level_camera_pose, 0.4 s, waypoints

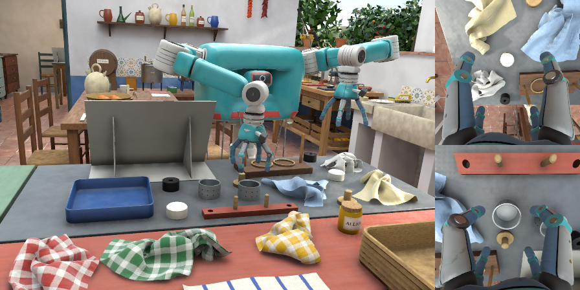R 113 346 1064, -1 100 0, -86 -1 52, 97, tips 0 -55 123, 55 0 123, 0 55 123, -55 0 123. L 441 234 1250, 1 100 0, -51 1 -86, 126, tips 0 73 123, 73 0 123, 0 -73 123, -73 0 123. Base. Camera 452, 1 26 96, 100 -4 0
R528586516499600500414499552097t500500500i500500500m500500500r500500500 L610558563501600500449501414126t500500500i500500500m500500500r500500500 B500500500

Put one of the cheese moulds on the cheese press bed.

R528600516499600500414499552089t500504500i495500500m500495500r505500500 L610558562
